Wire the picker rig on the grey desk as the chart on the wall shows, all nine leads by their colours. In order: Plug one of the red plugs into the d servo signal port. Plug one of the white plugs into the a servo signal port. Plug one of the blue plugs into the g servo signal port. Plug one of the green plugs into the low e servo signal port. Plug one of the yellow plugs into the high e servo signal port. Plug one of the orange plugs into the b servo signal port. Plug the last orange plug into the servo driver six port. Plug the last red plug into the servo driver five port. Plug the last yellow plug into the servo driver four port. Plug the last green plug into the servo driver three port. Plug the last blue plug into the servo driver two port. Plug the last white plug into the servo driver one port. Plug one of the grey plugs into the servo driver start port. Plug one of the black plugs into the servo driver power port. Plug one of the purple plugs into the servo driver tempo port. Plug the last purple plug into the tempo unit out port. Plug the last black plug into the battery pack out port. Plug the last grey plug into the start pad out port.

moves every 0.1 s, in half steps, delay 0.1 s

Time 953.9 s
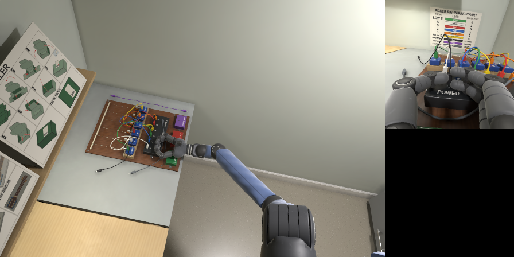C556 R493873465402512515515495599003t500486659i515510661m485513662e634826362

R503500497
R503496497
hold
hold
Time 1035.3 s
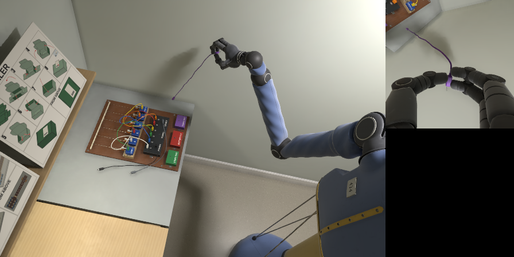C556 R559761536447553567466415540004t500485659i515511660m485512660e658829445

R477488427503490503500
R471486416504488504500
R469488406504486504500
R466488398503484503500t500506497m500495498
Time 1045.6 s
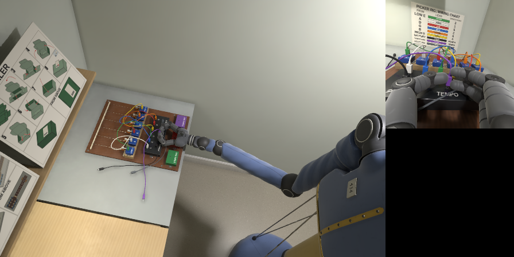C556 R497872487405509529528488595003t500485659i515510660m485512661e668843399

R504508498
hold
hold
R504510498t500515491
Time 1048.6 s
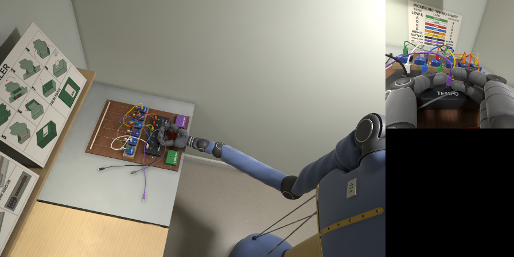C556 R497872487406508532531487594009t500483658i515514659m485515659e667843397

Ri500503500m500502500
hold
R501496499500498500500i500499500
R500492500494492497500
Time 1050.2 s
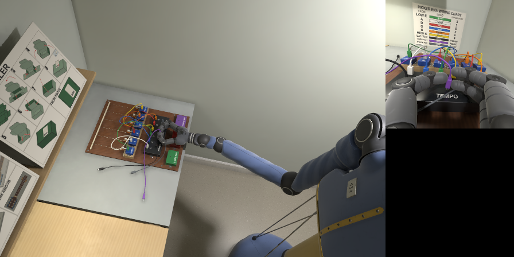C556 R496871487404511525524491597006t500483659i515511661m485512661e668843403

Ri500494499
Ri500494499
Rt500504498i500498498m500498499
Rt500507497i500497497m500496498
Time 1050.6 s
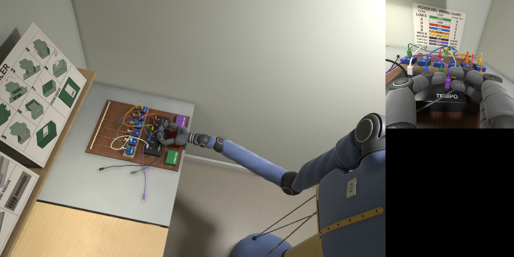C556 R496871487404511525524491597006t500481659i515506661m485513660e668843402

Rt500509496i500495496m500494497
Rt500508496
Rm500494498
hold
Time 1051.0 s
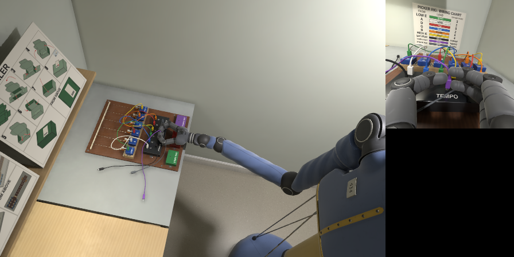C556 R496871487404511525524491597002t500485658i515507660m485512659e668843402

Rt500507497i500494497
hold
hold
R501498499t500511494i500491495m500491495
R501502499t500514492i500489493m500488494
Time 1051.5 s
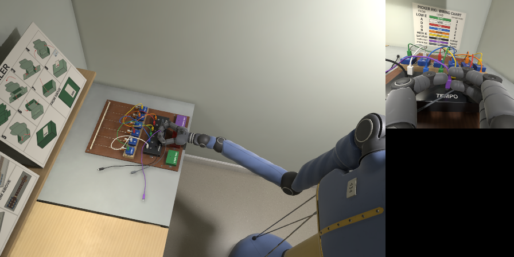C556 R496871487404511525524491597001t500485658i515506660m485512660e668843403

R501504499i500489493
R503506497
R503508497i500489494
R501510499
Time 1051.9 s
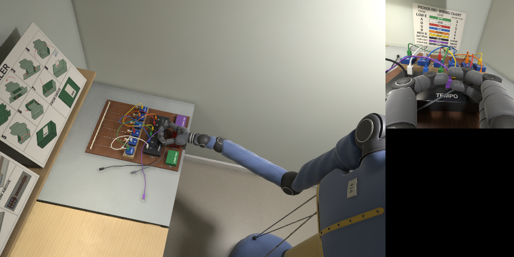C556 R497871487404511525524491597000t500486658i515506659m485512660e668843403

R501512499
R503514497
R503516497
R501518499499500499500
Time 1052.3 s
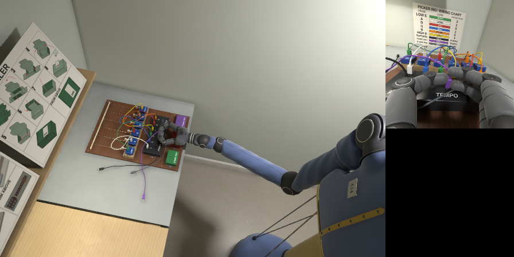C556 R496872487404511525524491597000t500486657i515505659m485512660e668843403

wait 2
R503510497
hold
R503508497
R501502499
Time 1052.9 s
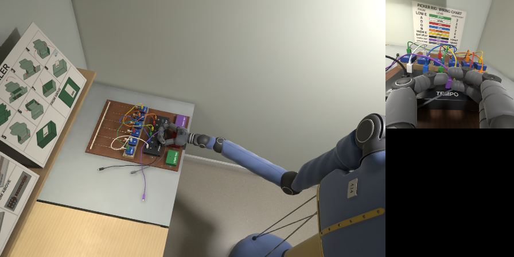C556 R496873487404512525524491597000t500486658i515505659m485512660e667843403

R501496499
R501496499t500509495i500495496m500492496
Rt500501499i500505499m500500499
Rt500495500i500512500m500506500
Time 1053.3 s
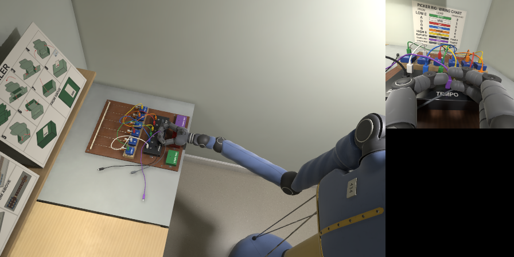C556 R496873487404512525524492597002t500485658i515507659m485512660e668843403

Rt500495501i500512501m500506501
Rt500495501i500510501m500506501
Ri500504501m500505501
Rt500499500
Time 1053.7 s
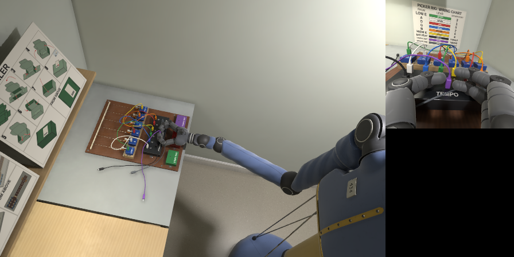C556 R496873488404512525524492597016t500480658i515519660m485518660e668843403

Rt500501500i500499500m500503500
Rt500501500
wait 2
R504494498t500498500i500501500m500502501
R511492497
R517488494
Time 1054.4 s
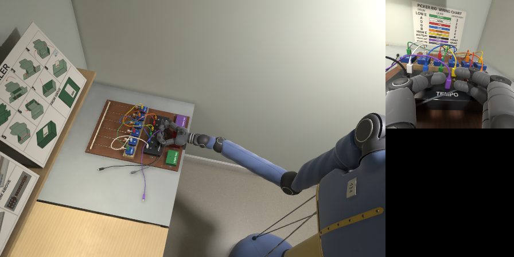C556 R497872488404512525524492597018t500479658i515519660m485521660e669843402

R529482489m500499500
R538478489
R528484490
hold
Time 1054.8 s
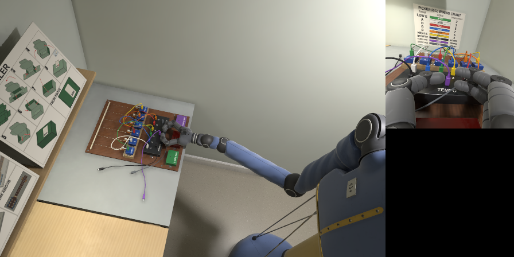C556 R503869486404512525524492597019t500478658i515520660m485520660e674844400

hold
R500498500
hold
hold
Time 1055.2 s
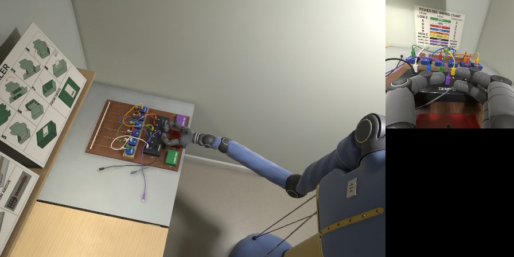C556 R503869486404512525524492597019t500478658i515520660m485520660e674844400

hold
hold
R501496499
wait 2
R512474492504498496500
R523452483505498488500
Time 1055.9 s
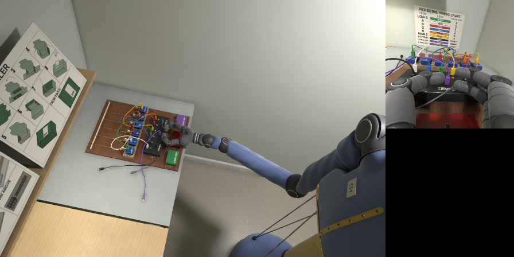C556 R503869486404512524524492597019t500478658i515520660m485520660e676844400

R527434465501498484500
R520426443494500480500
R505428421485504478500
R491436404474510478500e476498429
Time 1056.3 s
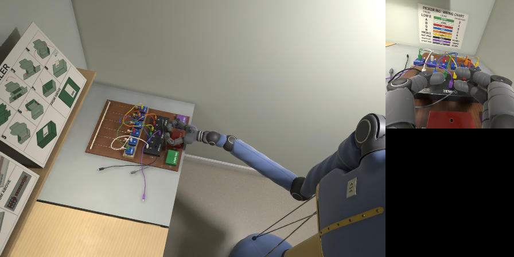C556 R508856477406525524522490597019t500478658i515520660m485520660e680845392

R479452393465514479500
R472462389461516480500e453492427
R467472385458520480500e457492452
R469484389457524479500e460492479
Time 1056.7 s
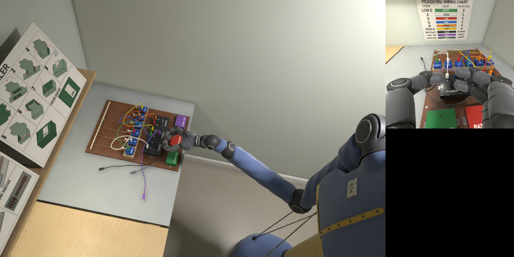C556 R504847455413544524532511594019t500478658i515520660m485520660e672843377

R467492394455526481500e457494499
R466498398455526481500e448492509
R468508402457528479500e435488500
R468512402460528479500e427486520
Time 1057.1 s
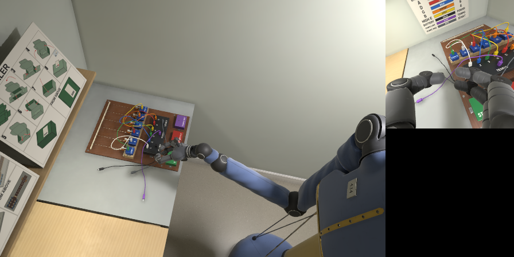C556 R497847433425563521551534579019t500478658i515520660m485520660e662842375

R469520406462530476500e426486551
R471524416462532473500e415482557
R473530420463532472500e404474548
R473536420466530469500e397466544
